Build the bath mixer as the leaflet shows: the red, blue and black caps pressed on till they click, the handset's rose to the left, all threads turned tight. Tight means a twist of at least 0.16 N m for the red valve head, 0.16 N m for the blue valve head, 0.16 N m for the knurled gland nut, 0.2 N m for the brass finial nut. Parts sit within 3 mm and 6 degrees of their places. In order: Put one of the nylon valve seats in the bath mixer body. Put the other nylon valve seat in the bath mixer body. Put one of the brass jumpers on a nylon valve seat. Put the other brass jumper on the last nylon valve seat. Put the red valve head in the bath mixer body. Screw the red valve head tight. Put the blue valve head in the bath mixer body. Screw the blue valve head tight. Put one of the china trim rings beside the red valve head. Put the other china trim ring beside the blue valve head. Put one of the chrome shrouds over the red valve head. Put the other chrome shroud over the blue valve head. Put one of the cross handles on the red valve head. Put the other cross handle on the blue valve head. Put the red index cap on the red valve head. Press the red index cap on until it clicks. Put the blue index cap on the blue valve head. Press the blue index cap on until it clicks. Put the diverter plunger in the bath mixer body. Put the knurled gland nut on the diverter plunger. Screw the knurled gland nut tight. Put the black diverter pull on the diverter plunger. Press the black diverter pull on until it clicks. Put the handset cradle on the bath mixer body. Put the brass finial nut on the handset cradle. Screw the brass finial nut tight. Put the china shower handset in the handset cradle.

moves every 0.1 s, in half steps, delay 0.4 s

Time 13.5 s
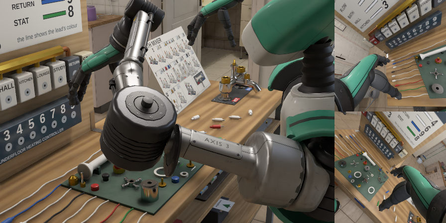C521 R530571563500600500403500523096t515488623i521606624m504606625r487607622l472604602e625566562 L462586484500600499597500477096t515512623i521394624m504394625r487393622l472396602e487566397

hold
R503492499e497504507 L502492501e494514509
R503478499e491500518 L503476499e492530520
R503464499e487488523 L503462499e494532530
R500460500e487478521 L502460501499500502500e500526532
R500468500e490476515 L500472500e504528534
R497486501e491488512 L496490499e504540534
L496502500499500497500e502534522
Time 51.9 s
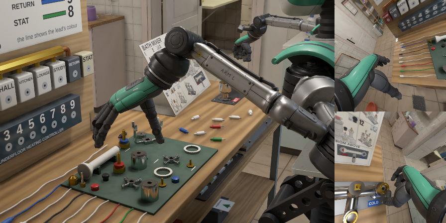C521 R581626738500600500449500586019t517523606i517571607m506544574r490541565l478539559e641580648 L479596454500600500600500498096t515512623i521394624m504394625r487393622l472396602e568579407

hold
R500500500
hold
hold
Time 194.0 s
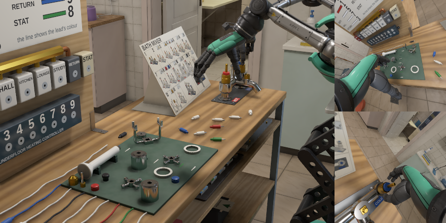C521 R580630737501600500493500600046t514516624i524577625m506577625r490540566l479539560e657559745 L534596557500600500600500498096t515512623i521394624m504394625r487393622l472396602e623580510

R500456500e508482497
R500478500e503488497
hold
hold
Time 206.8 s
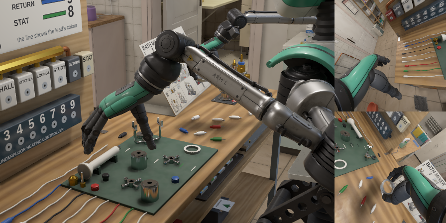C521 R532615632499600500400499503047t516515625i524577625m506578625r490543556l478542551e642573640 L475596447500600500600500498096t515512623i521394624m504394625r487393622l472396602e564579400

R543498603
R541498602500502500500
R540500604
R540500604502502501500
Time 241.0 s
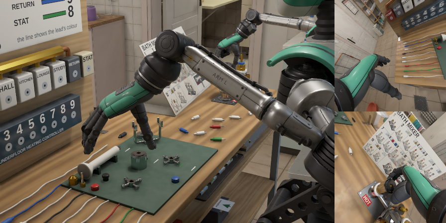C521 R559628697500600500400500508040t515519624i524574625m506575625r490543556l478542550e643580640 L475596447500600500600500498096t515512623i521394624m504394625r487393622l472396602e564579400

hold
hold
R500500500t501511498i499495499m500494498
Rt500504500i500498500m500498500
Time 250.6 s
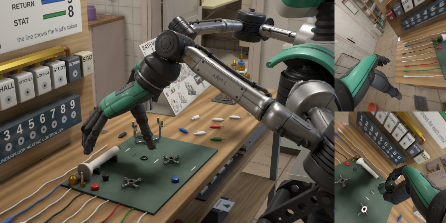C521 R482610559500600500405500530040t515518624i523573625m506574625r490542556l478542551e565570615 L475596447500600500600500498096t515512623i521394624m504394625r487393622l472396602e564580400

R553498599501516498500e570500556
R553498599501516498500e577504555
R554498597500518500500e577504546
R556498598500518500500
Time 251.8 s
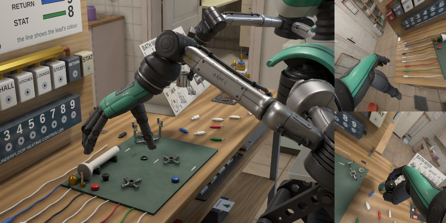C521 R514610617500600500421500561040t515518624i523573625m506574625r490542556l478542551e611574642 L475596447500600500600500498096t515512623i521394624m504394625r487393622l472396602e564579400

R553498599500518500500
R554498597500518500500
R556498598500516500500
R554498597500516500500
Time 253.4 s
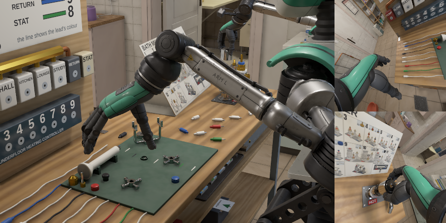C521 R562610702500600500462500592040t515518624i523573625m506574625r490542556l478542551e644578640 L475596447500600500600500498096t515512623i521394624m504394625r487393622l472396602e564579400

R547498588503516499500
R535496568502512501500
R523498544502508501500
R511498522
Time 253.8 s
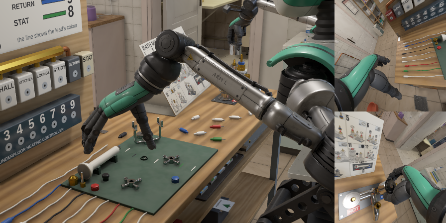C521 R573610723500600499473501596040t515518624i523573625m506574625r490542556l478542551e638576642 L475596447500600500600500498096t515512623i521394624m504394625r487393622l472396602e564579400

hold
hold
hold
R500498500
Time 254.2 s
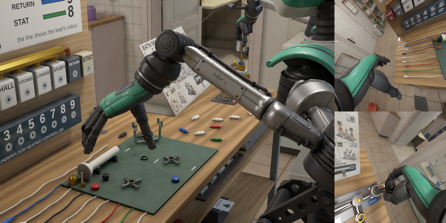C521 R581610737500600499481500598040t515518624i523573625m506574625r490542556l478542551e631576643 L475596448500600500600500498096t515512623i521394624m504394625r487393622l472396602e564579400

hold
hold
hold
hold
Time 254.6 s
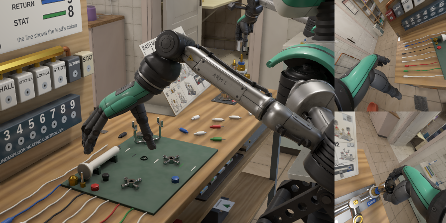C521 R581610737500600500481500598040t515518624i523573625m506574625r490542556l478542551e631576643 L475596447500600500600500498096t515512623i521394624m504394625r487393622l472396602e564579400

hold
R498496499
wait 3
R500508500
R500520500
R500522500
R501518498
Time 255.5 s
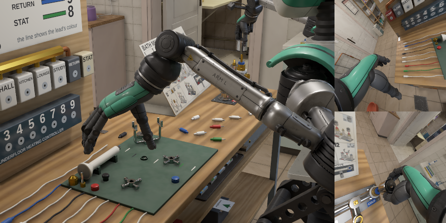C521 R580610737500600500481500598040t515518624i523573625m506574625r490542556l478542551e631576643 L475596447500600500600500498096t515512623i521394624m504394625r487393622l472396602e564579400

R501514498
R500514500
R500520500
R499528497
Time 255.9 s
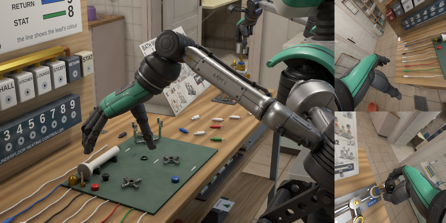C521 R580614737500600500481500598040t515518624i523573625m506574625r490542556l478542551e631577643 L475596448500600500600500498096t515512623i521394624m504394625r487393622l472396602e564579400

R501532498
R502532501
R502532501
R500532500
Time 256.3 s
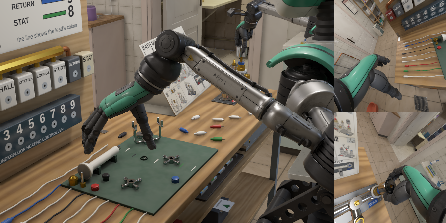C521 R580618737500600500481500598040t515518624i523573625m506574625r490542556l478542551e632578643 L475596447500600500600500498096t515512623i521394624m504394625r487393622l472396602e564579400

R501530498
R498528499
R500522500
R500516500
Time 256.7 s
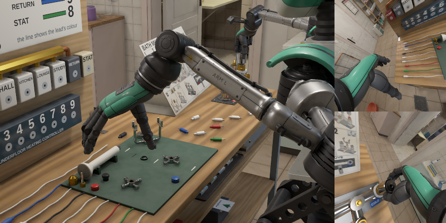C521 R580627737500600500481500598040t515518624i523573625m506574625r490542556l478542551e633580643 L475596447500600500600500498096t515512623i521394624m504394625r487393622l472396602e564579400

hold
R499500497
hold
hold
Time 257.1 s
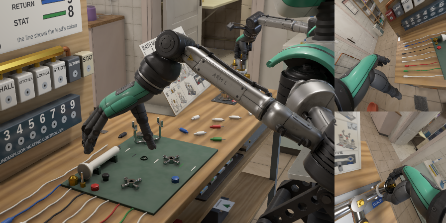C521 R580632737500600500481500598040t515518624i523573625m506574625r490542556l478542551e633581643 L475596448500600500600500498096t515512623i521394624m504394625r487393622l472396602e564579400

Rt501511498i500496499m500495498r500501500
Rt500504500i500499500m500498500r500501500
Rt500499500i500501500m500501500r500499500
Rt500499500i500501500m500501500r500499500
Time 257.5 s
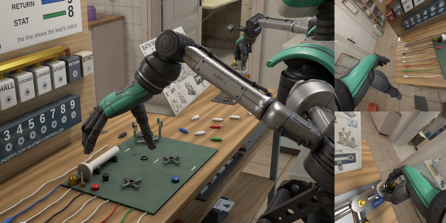C521 R580632737500600500481500598040t515518624i524573625m506574625r490542556l478542551e633582642 L475596448500600500600500498096t515512623i521394624m504394625r487393622l472396602e564579400

Rt500498500i500502500m500502500
Rt500498500i500502500m500502500
Rt501495500i500506500m500505500r500500501l500499501
Rt501494500i500507500m500506500r500498503l501497503
Rr500499506l500499504
Rt500498500l500499503
R502498501i500501500r500500503l500500505
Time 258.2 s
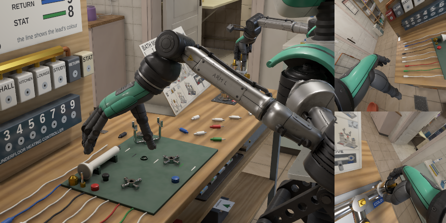C521 R580632737500600500481500598048t514514624i524577625m506579625r490542556l478541551e633581642 L475596447500600500600500498096t515512623i521394624m504394625r487393622l472396602e564579400

R500486500r500500502
R500470500r500500502l501500504
R500448500r500500502
R498432495r500500502
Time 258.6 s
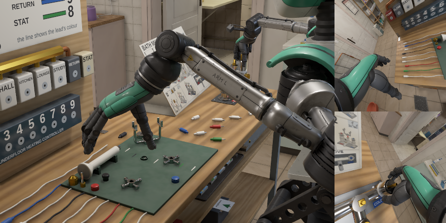C521 R580632737500600500481500598058t515510624i524583625m506583625r490541562l478539556e633581642 L475596447500600500600500498096t515512623i521394624m504394625r487393622l472396602e564579400

R483434467498494499500r500500502
R469446438499490497500
R458470416500486500500
R454490406500484500500
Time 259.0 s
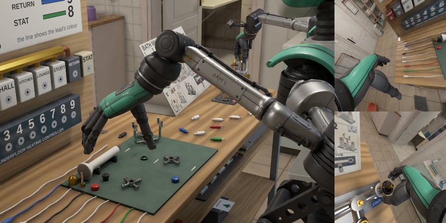C521 R580624737500600500481500598058t515510624i524583625m506583625r490541564l479539559e633579643 L475596447500600500600500498096t515512623i521394624m504394625r487393622l472396602e564579400

R452500399498484499500
R450502398498482499500
R450502398497482501500
R448502399497482501500
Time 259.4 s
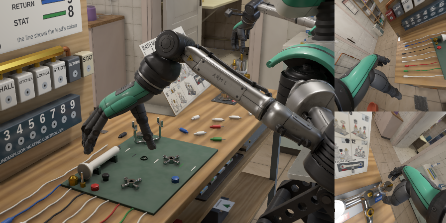C521 R572615720500600501472499596058t515510624i524583625m506583625r490541566l479539560e642578641 L475596447500600500600500498096t515512623i521394624m504394625r487393622l472396602e564579400

R450502398498484499500
R448502398498484499500
R448502398496482500500
R448502398496482500500
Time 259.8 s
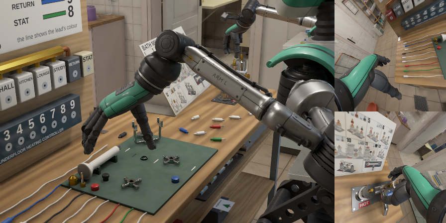C521 R561615699500600501460499592058t515510624i524583625m506583625r490541566l479539560e647578639 L475596447500600500600500498096t515512623i521394624m504394625r487393622l472396602e564579400

R450500398498482499500e482494508
R451500401500482500500e475492509
R449498400500484500500e468494511
R451502401498484499500e463496511
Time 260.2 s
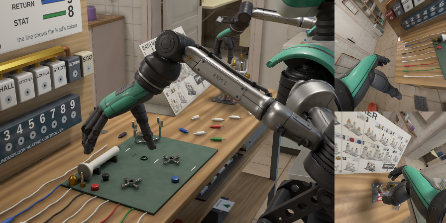C521 R550615677500600500449500586058t515510624i524583625m506583625r490541566l479539560e646579639 L475596447500600500600500498096t515512623i521394624m504394625r487393622l472396602e564579400

R449500400497482501500
R449500400497482501500
R451500401498484499500
R451498401500484500500
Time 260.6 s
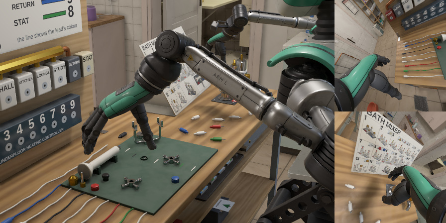C521 R541615658500600501440500580058t515510624i524583625m506583625r490541566l479539560e639577641 L475596447500600500600500498096t515512623i521394624m504394625r487393622l472396602e564580400

R449500400500482500500
R449500400498482499500e425492500
R451500401498484499500e421486494
R451498401499484502500
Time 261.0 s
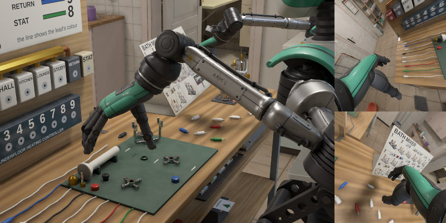C521 R529615634500600500429500571058t515510624i524583625m506583625r490541566l479539560e627577643 L475596447500600500600500498096t515512623i521394624m504394625r487393622l472396602e564579400

R452498399499484502500
R452500399500482500500
R449500400500482500500e414492472
R449500402499484502500e418488467
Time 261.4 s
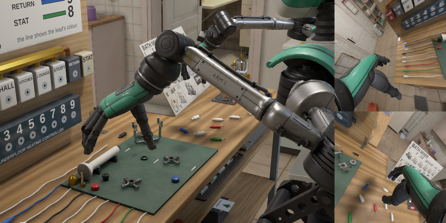C521 R519615615501600500422501562058t515510624i524583625m506583625r490541566l479539560e610575642 L475596447500600500600500498096t515512623i521394624m504394625r487393622l472396602e564579400

R451500401499484502500
R452498399500484500500
R451498401500484500500
R451500401499482502500e430492444
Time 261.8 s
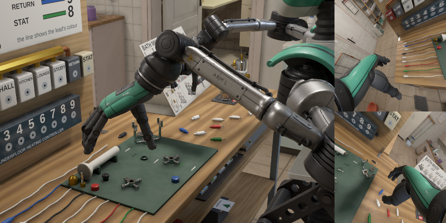C521 R508615593501600500414501552058t515510624i524583625m506583625r490541566l479539560e591573636 L475596447500600500600500498096t515512623i521394624m504394625r487393622l472396602e564579400

R451500401499482502500
R453498402499484502500
R453500402497484501500
R451500401499482502500
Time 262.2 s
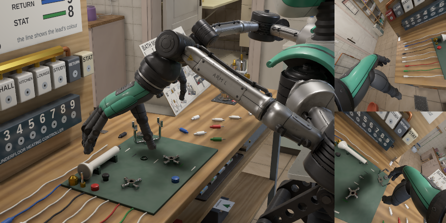C521 R498615571501600500409501541058t515510624i524583625m506583625r490541566l479539560e573573624 L475596447500600500600500498096t515512623i521394624m504394625r487393622l472396602e564579400

R451502401499482502500e450496420
R452506403499484502500e457498418
R456522411499486502500e466510424
R460540422499486502500e471522428
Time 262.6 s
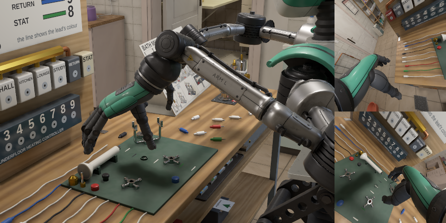C521 R487615550501600500404501529058t515510624i524583625m506583625r490541566l479539560e560573609 L475596447500600500600500498096t515512623i521394624m504394625r487393622l472396602e564579400

R469558438499490502500e480528442
R478572457499492502500
R487580478
R495580491499498502500
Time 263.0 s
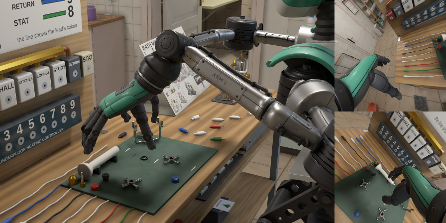C521 R477618529501600500402501518058t515510624i524583625m506583625r490541566l479539560e552574591 L475596447500600500600500498096t515512623i521394624m504394625r487393622l472396602e564579400

R499568497e503554497
R500550500
R499526502
R499508502
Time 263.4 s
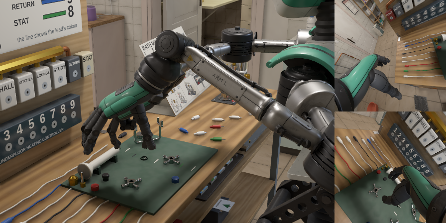C521 R473634521501600500401501513058t515510624i524583625m506583625r490541566l479539560e550583585 L475596447500600500600500498096t515512623i521394624m504394625r487393622l472396602e564579400

hold
hold
hold
hold
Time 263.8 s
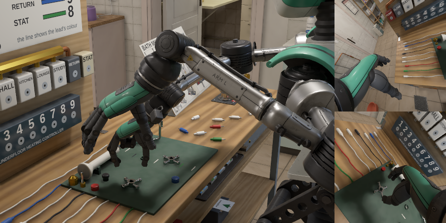C521 R473643521500600500401500512058t515510624i524583625m506583625r490541566l479539560e551588584 L475596447500600500600500498096t515512623i521394624m504394625r487393622l472396602e564579400

R500512500t500503500i500497500m500497500
R498526499500498500500t500505500i500495500m500495500e503524497
R498538499i500495500m500495500e506538496
R500542500t500504500i500496500m500496500e506536496
R500542500t500504500
